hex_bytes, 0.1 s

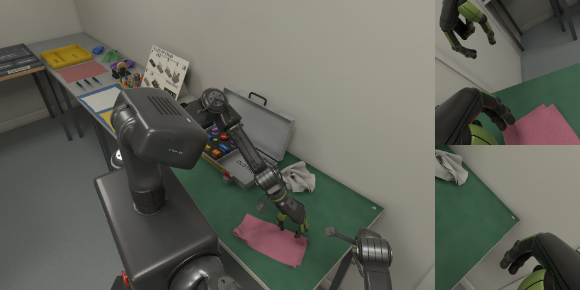R 403 806 483, 3 100 8, 56 -9 82, 41, tips 15 19 124, 24 74 125, 6 75 125, -10 40 66, -21 39 59. L 228 848 595, 0 100 0, -90 0 44, 36, tips 15 -21 124, 23 -73 126, 6 -72 125, -10 -40 66, -21 -39 60. Base. Camera 937, -1 62 79, 100 2 0

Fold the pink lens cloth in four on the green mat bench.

7DC80D7F38087ED7F393E8008008008008008008008008008008008008008008007F07E28047FD7FC8459FD800800800800800800800800800800800800800800800800800800
